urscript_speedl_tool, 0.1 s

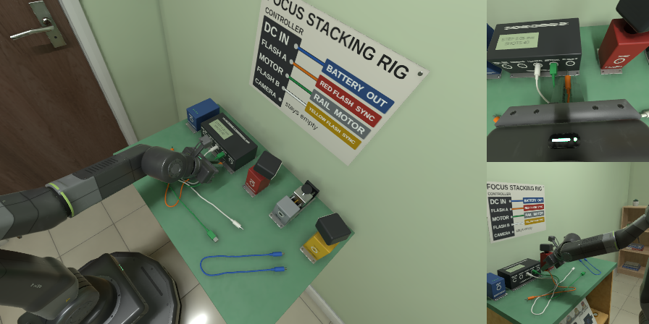R -20 637 418, 53 70 49, 68 0 -73, 11. Base. Camera 701, 9 82 56, 99 -10 0

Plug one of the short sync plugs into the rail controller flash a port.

speedl(in_tool([0.008, 0.008, 0.031, 0.00, 0.00, 0.00]), a=5)
rq_move(255)
set_base([0.000, 0.000, 0.00])
